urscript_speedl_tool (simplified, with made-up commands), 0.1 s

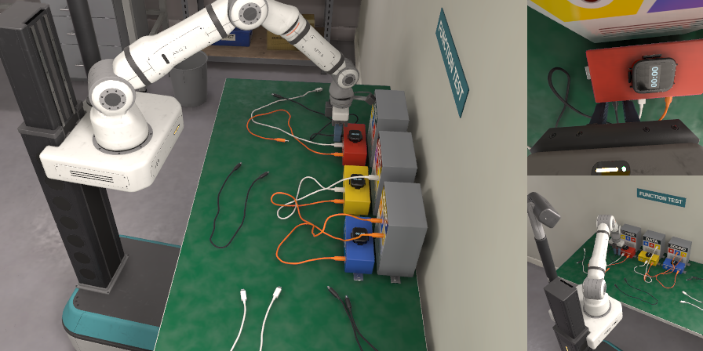R 228 1064 1341, 0 100 0, -10 0 -100, 25. Base. Camera 1090, 0 68 73, 100 0 0

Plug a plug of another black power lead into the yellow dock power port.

speedl(in_tool([-0.024, 0.006, -0.093, 0.01, 0.00, -0.04]), a=5)
rq_move(197)
set_base([0.000, 0.000, 0.00])
